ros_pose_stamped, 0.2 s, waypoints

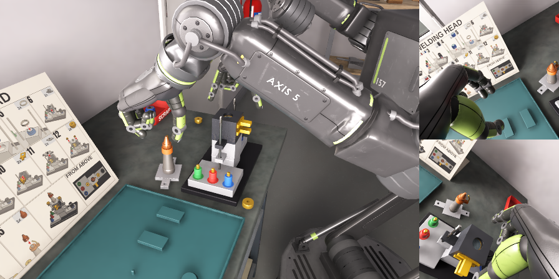R 473 -37 202, -1 0 -100, 87 -50 -1, 72, tips 15 -13 123, 15 105 124, 6 44 75, -10 40 66, -22 39 60. L 644 153 244, -9 -16 -98, -87 50 0, 44, tips 15 -17 124, 24 -76 125, 6 -76 126, -10 -41 66, -21 -39 59. Base. Camera 632 605 507, -13 -84 -53, -99 15 1
right_pose: {position: {x: 0.4731, y: -0.0375, z: 0.2016}, orientation: {x: -0.866, y: -0.500, z: 0.004, w: 0.003}}
right_gripper: {position: 0.0719}
right_thumb: {thumb_x: 0.0149, thumb_y: -0.0125, thumb_z: 0.1229}
right_index: {index_x: 0.0154, index_y: 0.1050, index_z: 0.1240}
right_middle: {middle_x: 0.0060, middle_y: 0.0439, middle_z: 0.0752}
right_ring: {ring_x: -0.0101, ring_y: 0.0400, ring_z: 0.0659}
right_little: {little_x: -0.0216, little_y: 0.0388, little_z: 0.0596}
left_pose: {position: {x: 0.6441, y: 0.1533, z: 0.2443}, orientation: {x: 0.500, y: -0.861, z: 0.046, w: 0.077}}
left_gripper: {position: 0.0443}
left_thumb: {thumb_x: 0.0151, thumb_y: -0.0170, thumb_z: 0.1244}
left_index: {index_x: 0.0239, index_y: -0.0760, index_z: 0.1253}
left_middle: {middle_x: 0.0060, middle_y: -0.0764, middle_z: 0.1257}
left_ring: {ring_x: -0.0095, ring_y: -0.0406, ring_z: 0.0659}
left_little: {little_x: -0.0211, little_y: -0.0387, little_z: 0.0594}
base: {forward: 0.0000, left: 0.0000, turn_left: 0.000}

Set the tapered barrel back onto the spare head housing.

right_pose: {position: {x: 0.4784, y: -0.0603, z: 0.2016}, orientation: {x: -0.858, y: -0.513, z: -0.006, w: 0.012}}
right_gripper: {position: 0.0552}
right_thumb: {thumb_x: 0.0149, thumb_y: 0.0005, thumb_z: 0.1240}
right_index: {index_x: 0.0154, index_y: 0.0925, index_z: 0.1251}
right_middle: {middle_x: 0.0059, middle_y: 0.0440, middle_z: 0.0743}
right_ring: {ring_x: -0.0102, ring_y: 0.0399, ring_z: 0.0659}
right_little: {little_x: -0.0211, little_y: 0.0388, little_z: 0.0591}
left_pose: {position: {x: 0.6434, y: 0.1324, z: 0.2442}, orientation: {x: 0.510, y: -0.856, z: 0.041, w: 0.073}}
left_thumb: {thumb_x: 0.0152, thumb_y: -0.0165, thumb_z: 0.1246}
left_ring: {ring_x: -0.0095, ring_y: -0.0406, ring_z: 0.0661}
left_little: {little_x: -0.0208, little_y: -0.0388, little_z: 0.0595}
base: {forward: 0.0001, left: 0.0001, turn_left: 0.000}
